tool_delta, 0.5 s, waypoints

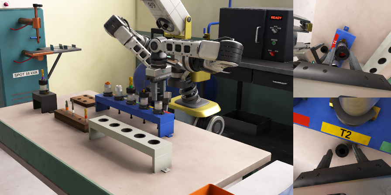R 45 540 1531, -7 97 -23, -95 0 31, 63. L 48 403 1408, 0 100 0, -64 0 -77, 40. Base. Camera 561, 0 28 96, 100 0 0

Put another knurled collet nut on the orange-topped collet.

R499500503500501501468 L500500508500500501460 B501500500
